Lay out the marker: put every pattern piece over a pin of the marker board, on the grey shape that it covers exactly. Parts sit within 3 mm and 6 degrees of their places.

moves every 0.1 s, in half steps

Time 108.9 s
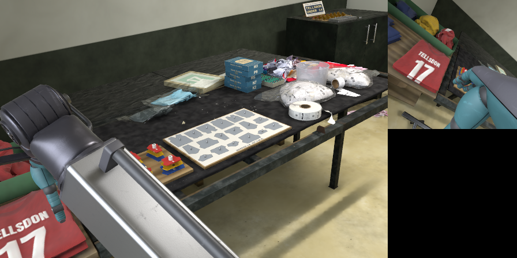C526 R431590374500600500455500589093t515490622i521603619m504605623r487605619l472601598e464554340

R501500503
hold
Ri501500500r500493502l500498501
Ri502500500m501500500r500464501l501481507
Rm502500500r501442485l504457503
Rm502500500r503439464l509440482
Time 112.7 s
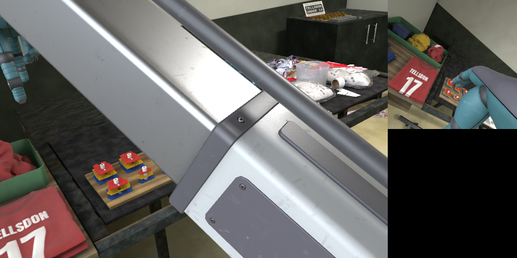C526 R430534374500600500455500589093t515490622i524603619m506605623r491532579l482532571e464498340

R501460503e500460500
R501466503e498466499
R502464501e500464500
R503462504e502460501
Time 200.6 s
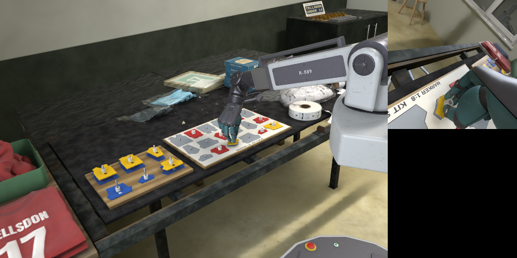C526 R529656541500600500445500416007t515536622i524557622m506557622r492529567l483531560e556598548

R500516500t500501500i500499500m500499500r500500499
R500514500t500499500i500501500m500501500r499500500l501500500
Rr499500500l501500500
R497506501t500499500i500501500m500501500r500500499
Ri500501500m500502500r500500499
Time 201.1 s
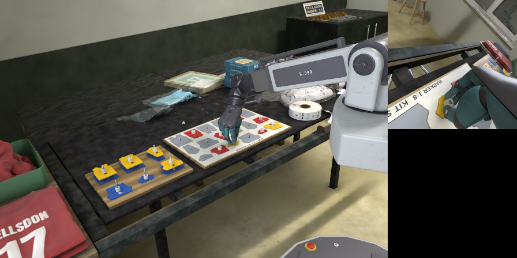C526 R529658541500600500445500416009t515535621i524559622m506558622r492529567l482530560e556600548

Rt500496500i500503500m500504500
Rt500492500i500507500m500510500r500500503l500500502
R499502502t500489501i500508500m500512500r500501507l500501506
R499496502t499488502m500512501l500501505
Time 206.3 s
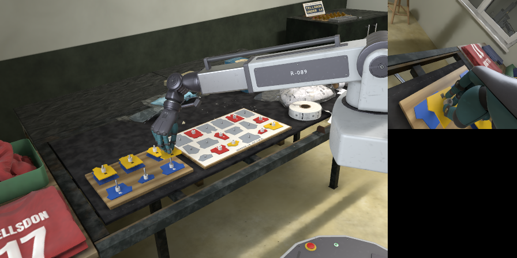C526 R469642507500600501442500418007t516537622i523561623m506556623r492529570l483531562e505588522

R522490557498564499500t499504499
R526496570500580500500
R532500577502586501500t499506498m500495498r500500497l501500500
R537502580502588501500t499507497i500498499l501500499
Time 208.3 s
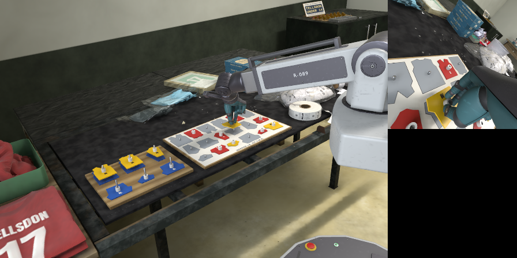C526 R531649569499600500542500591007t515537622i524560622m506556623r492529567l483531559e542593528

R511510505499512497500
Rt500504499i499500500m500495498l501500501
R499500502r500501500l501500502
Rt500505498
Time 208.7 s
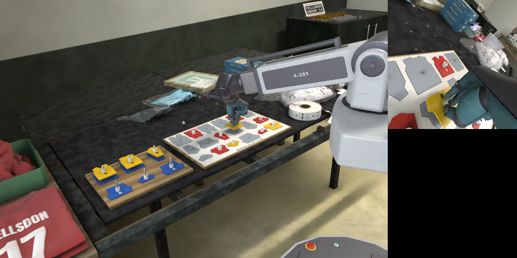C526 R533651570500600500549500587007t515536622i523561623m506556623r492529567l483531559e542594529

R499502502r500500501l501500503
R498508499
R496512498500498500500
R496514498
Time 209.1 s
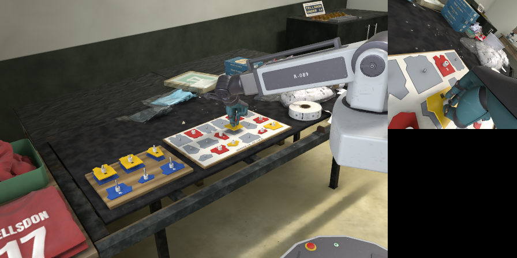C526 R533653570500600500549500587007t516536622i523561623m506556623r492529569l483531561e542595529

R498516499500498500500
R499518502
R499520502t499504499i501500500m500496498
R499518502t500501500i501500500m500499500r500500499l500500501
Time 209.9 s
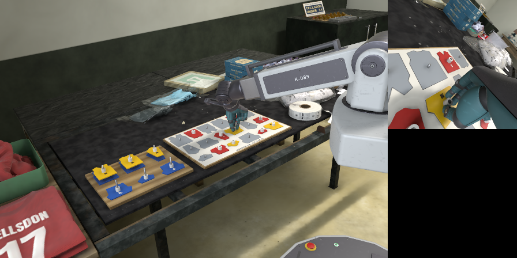C526 R533658569500600500548500588009t516535622i523562623m507557623r492529570l483530561e541600529

Rt500496500i500503500m500504500r500500499
Rt499492500i500507500m500511500r500501502l500500502
R499504502t499488500i501507500m500516500r500501503
R500498500t499487500i501504500m500515500r499502505l499502507
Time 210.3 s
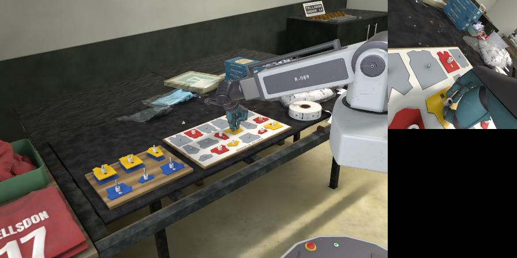C526 R533658570500600500548500588021t515531621i523568623m506565622r492530572l483530563e542600529

R498484499t499489500m499511500r499501503
R494468499500498500500t500498500i500499500m500501500r500501503l500501505
R477462489500488500500t500503500m500496500r500500502l500501504
R454464476500476500500t500505500m500494500r500500502l500501502
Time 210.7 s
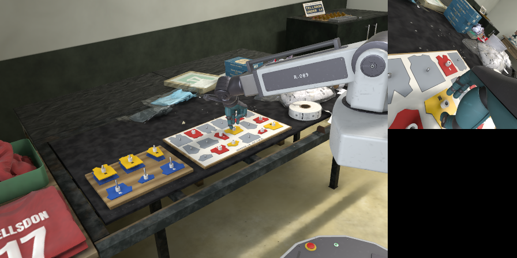C526 R531652568500600500545500589033t515523621i524569623m506572623r492531576l482532569e541595528

R424470459500460500500l500501502
R403478447500448500500r500500501
R393484440500444500500
R389486440499442502500
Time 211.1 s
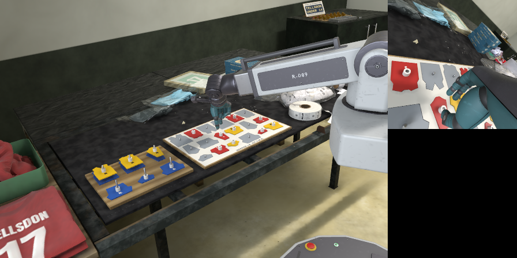C526 R515647559501600500517500599028t515526621i524569623m506569622r491531578l482532570e533591518

R387486439499440502500
R388488438499438502500
R388488438499440502500
R387486439499440502500
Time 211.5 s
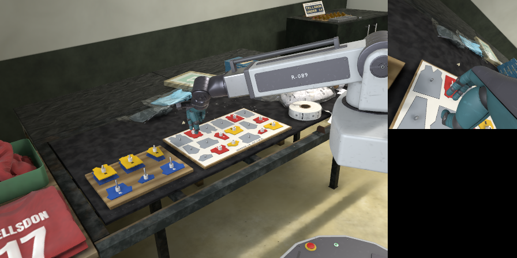C526 R488644544501600501467500594028t515526621i524569623m506569622r491531578l482532570e523589509

R387488439497440501500
R387490439497440501500
R387494439498440504500
R387496439498440504500
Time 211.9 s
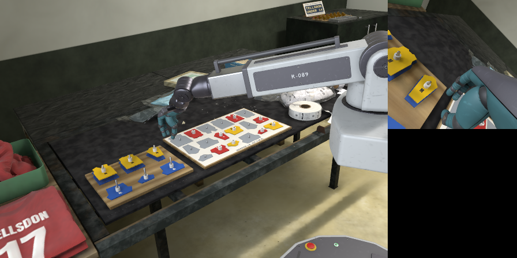C526 R464642530501600501430500571028t515526621i524569623m506569622r491531578l482532570e509587505

R387500439499440502500
R387500439497438501500
R387500439496438503500
R387500439496440503500
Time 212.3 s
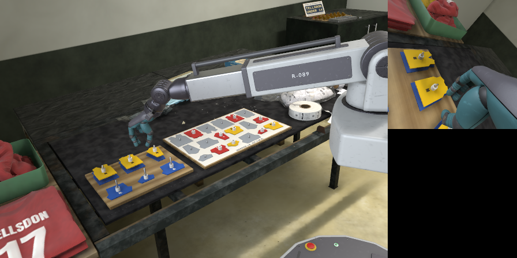C526 R440641517501600501406501533028t515526621i524569623m506569622r491531578l482532570e490587505

R387500439499440502500
R389502440499440502500
R401506448496446503500
R417512456496456503500
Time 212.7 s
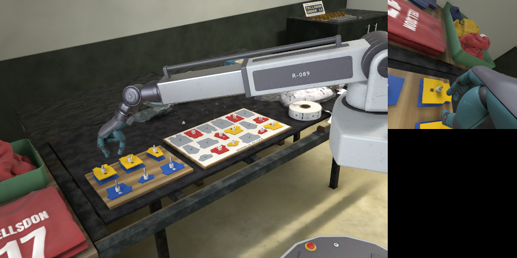C526 R417642503501600501400501490028t515526621i524569623m506569622r491531578l482532570e468588504

R443516471497470501500
R469518485497484501500
R487512496499492502500
hold
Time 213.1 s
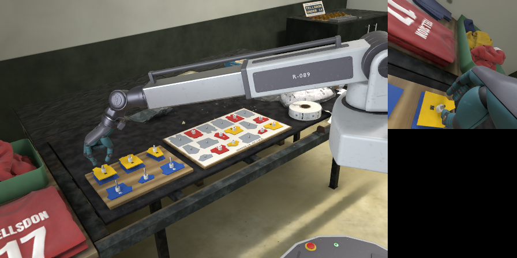C526 R408645499500600500403500475028t515526621i524569623m506569622r491531578l482532570e458591504

hold
hold
hold
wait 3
R503508504t500501500i500499500m500498500
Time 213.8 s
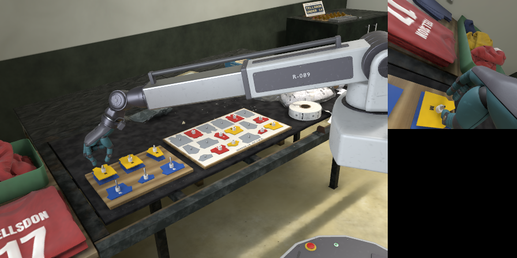C526 R408645499500600500403500475028t515526621i524569623m506569622r491531578l482532570e458591504

R505518504500502500500t500503500i500497500m500496500
R505528504
R505534504t500503500i500497500m500496500
R503530504t500503500i500497500m500496500
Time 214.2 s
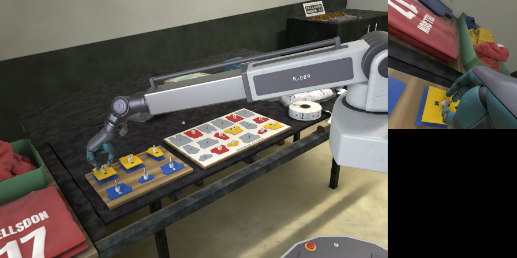C526 R409652499500600500403500476020t515529621i524565623m506564622r491531578l482532570e459596505

R501520503i500497500m500496500
R499508502t500503501i500497500m500496501
Rt500503501i500497500m500496501
R501500503t500504500i500497499m500496500
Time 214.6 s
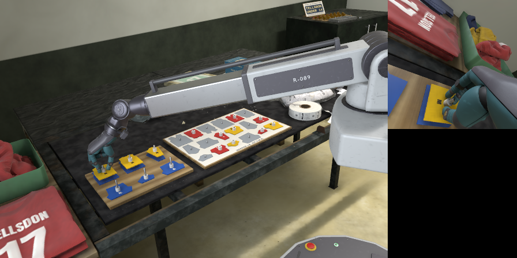C526 R409653499500600500403500476013t515533622i524562623m506559623r491531578l482532570e459599505

Rt500505500i500496500m500494500
Rt500505500m500494500
Rt500502500i500504501m500499500
Rt500504498i500502500m500498498r500500499l501500500
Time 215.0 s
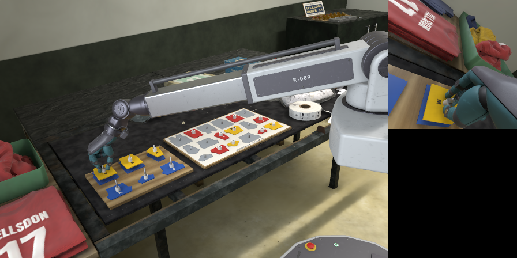C526 R409653499500600500403500476009t515535623i524562623m506556624r491531578l482532570e459599505

Rt501507497i499499500m500496497r500499496l501499497
R500498500t500503498i500499500m500497498l501499496
R500484500t500503499i500498500m500496499r500499496l501499496
R501466503r500499496l501500497
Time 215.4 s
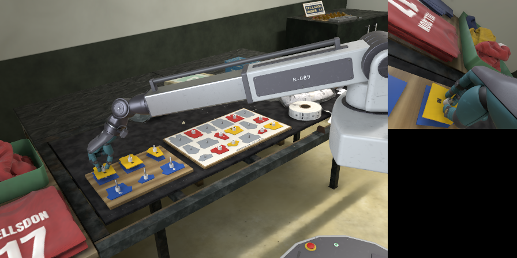C526 R409652499500600500403500476008t516536621i524561623m506556623r492530575l482531566e459598505

R501448503r500499496l501500498
R505442504498504499500t499504499r500499496
R520456518498520499500
R540474537500540500500t500506498m500495498r500500497l501500499
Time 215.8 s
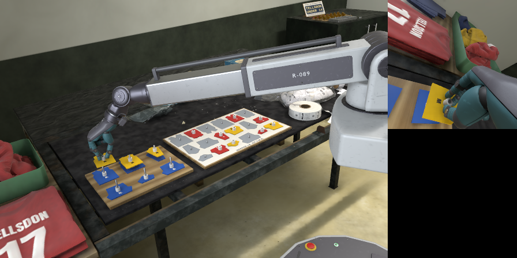C526 R412641502500600500401500486008t515536622i524561623m506556624r492529571l483531564e461588505

R561488553500558500500
R575494565500570500500t500507498i500498500r500500497l501500499
R584498571500576500500m499495498r500500497l501500499
R585500572501580498500t500508498r500500496l501500498
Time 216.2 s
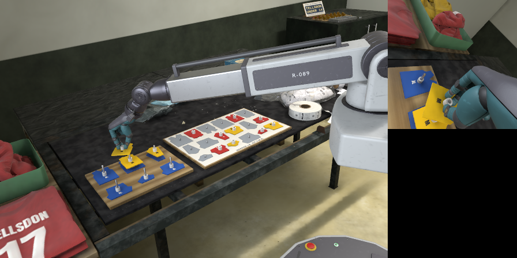C526 R428640516500600499407500537007t516536622i524560622m506555623r492529569l483531562e478587504

R585500572501580498500m499494497
R583500573503580499500r500500496l501500499
R585502574503580499500l501500499
R585502574501582498500
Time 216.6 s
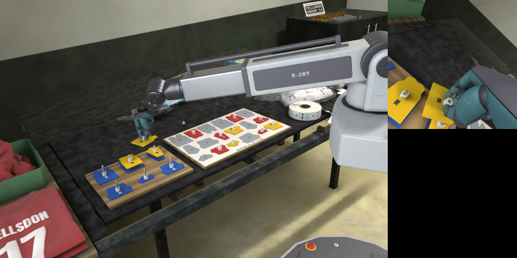C526 R446640531499600499444500583006t516537622i524560622m506555623r492529567l483531559e488586504

R585502574502582496500
R583502573502580496500
R583504573501580498500
R585508574501580498500
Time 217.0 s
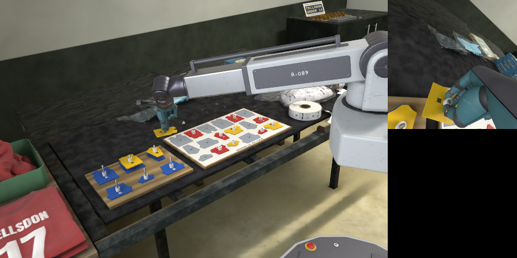C526 R464641546499600500501500600006t516537622i524560622m506555623r492529566l483531559e492587510

R585512574500580496500
R585516574500580496500
R585518574501582498500
R583518573501582498500
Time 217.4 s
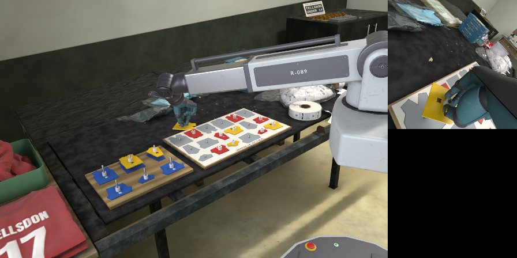C526 R480643560499600500551501586006t516537622i524560622m506555623r492529566l483531559e493589525

R583520573499580497500
R581520572499578497500
R574522564499570497500t499508497i499498499m500495498r499500498
R560522551499558497500
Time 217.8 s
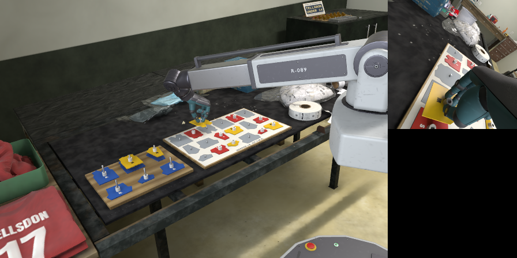C526 R499648576499600500591501541006t516537622i524561622m506555623r492529566l483531559e496593546

R541522535499538497500
R523518522499522497500
R508510511t498506498m500495498
R501504503t498504498i500498500m500496498r500501500l500500502
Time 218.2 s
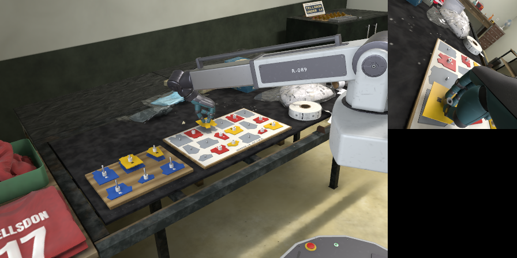C526 R503651580500600500596500527006t515537622i524561622m506555623r492529566l483531559e498596555

R500502500500500500500r500500501l501500503
R500500500t499505498l501500503
Rr500500501
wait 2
R498500499
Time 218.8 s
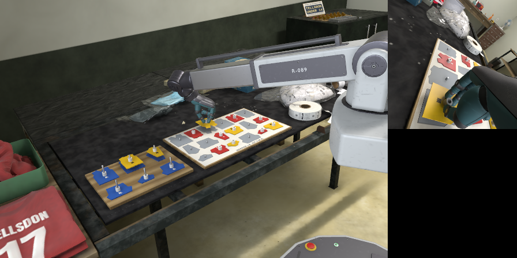C526 R503651580500600500596500527007t515536622i524561622m506555623r492530569l483531561e498596555

hold
hold
hold
R500508500500496500500
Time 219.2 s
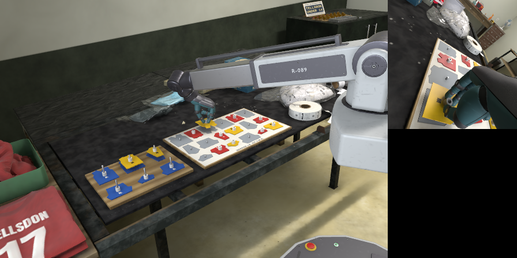C526 R503651580500600500596500527007t515536622i524561622m506555623r492530569l483531561e497596555

R500514500500492500500
R498516499500492500500
R500516500
R500518500
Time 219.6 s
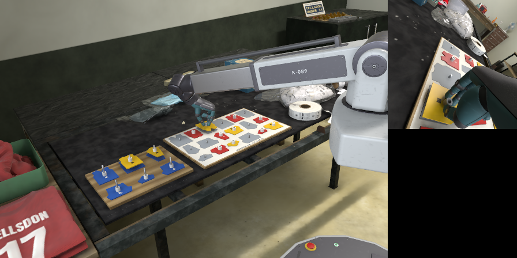C526 R503655579500600500595500531007t515536622i524561622m506555623r492530569l483531561e498599554

R500518500t500504499m500497499l500500501
R499516502t500501500i500499500m500499500
R499514502t500499500i500501500m500501500l501500500
Rl501500500
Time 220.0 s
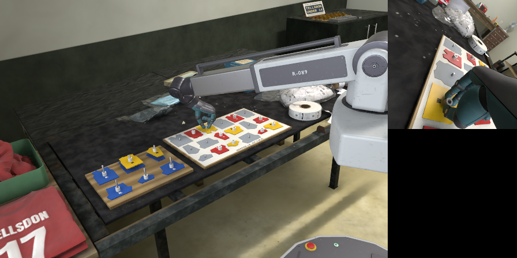C526 R503658580500600500595500531008t515535622i524561623m506555623r492530569l483531561e498602554

R500506500t500499500i500502500m500501500
Rt500498500m500502500
Rt500496500i500503500m500504500
Rt499491500i500507500m500511500r500500503l500500502
R500502500t499488501i500509500m500517500l500500504
R500496500t499488501i500506500m500516500r499502505l500500505
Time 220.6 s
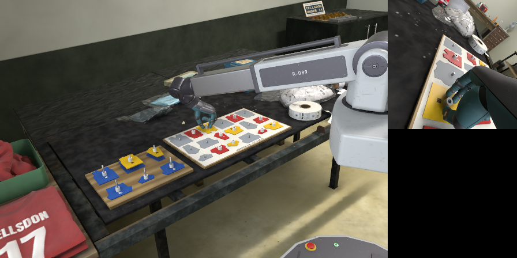C526 R503658579500600500595500531022t515530621i524568623m506565622r492529571l483530563e498602554

R500482500t500491501i500502500m500512500r499502505l500500505
R496466498t500498500i500499500m500501500r499501503
R480460482500492500500t500503500i500498500m500495501r500500503l500501502
R458462462500484500500r500500502l500501502
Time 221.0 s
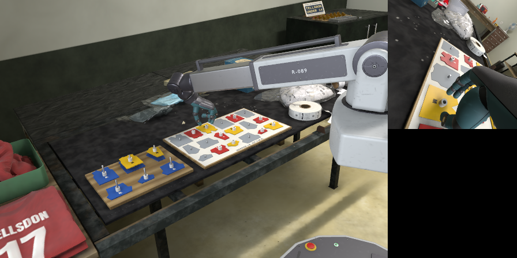C526 R501652578500600500594500533033t515523622i524570623m506572623r491531576l482530567e497597552

R437468441500476500500t500503500r500500502
R421474425500468500500l500501502
R413478417500464500500l500501502
R410480415500464500500
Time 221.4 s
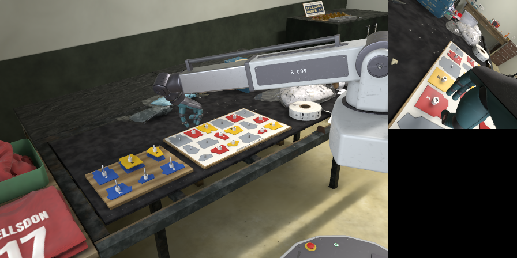C526 R486646562500600500585499553028t515526622i524569623m506569623r492531578l482532569e486592534

R410482415499464502500
R411484413497464501500
R411486413498464499500
R413492417499466502500
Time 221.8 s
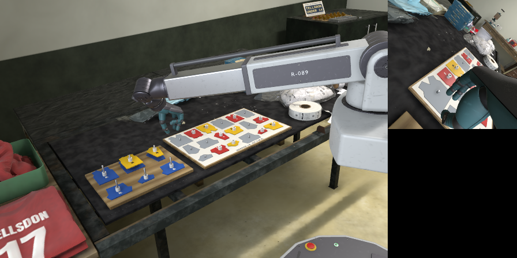C526 R466642543501600500567499574028t515526622i524569623m506569623r492531578l482532570e473589513

R422502427499470502500
R435510440499474502500
R459516461499482502500
R481516480499490502500
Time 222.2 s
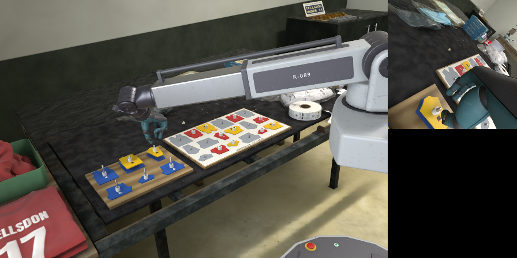C526 R452643530500600500552499585028t515526622i524569623m506569623r492531578l482532570e465590500

R492510494
R497504501
hold
hold
hold
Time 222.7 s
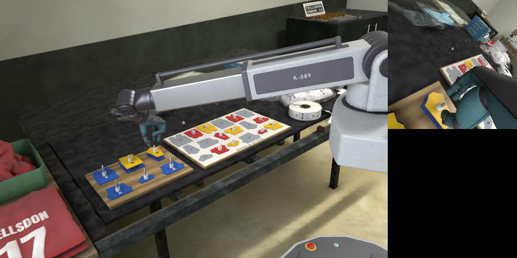C526 R451645529500600500551500586028t515526622i524569623m506569623r492531578l482532570e465591498

hold
hold
R503498504
hold
R501500503
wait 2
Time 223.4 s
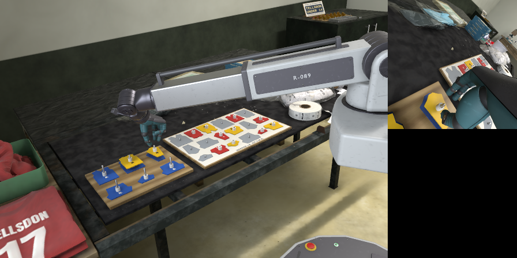C526 R452645529500600500551500586028t515526622i524569623m506569623r492531578l482532570e465591499

R499510502t500503500i500496500m500495500
R499520502500502500500t500505500i500494500m500494500
R498530504500504500500i500494500m500494500
R498534504498504499500t500504500i500494499m500494499
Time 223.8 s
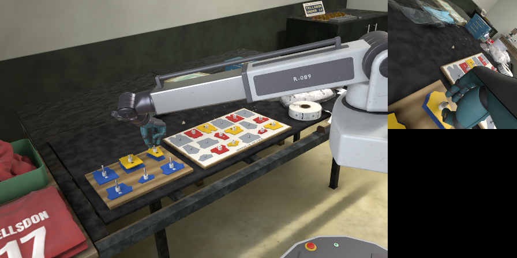C526 R451648529500600500552500586020t515529622i524565623m506564623r492531578l482532570e464594499

R499530502t500504500i500495499m500494500
R500520500t500504500i500496499m500494500
R502510501t500504500m500495500
R501504503t500504500i500502501m500500499
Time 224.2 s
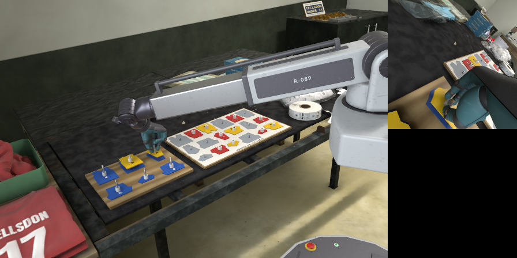C526 R451653529500600500553500585010t515534622i524559622m506558623r492531578l482532570e464598499

R499502502t500502500i500505501
Rt500504498i499502500m500497498r500500499
Rt501506497i499499499m500493498r500499496l501500497
Rl502499496
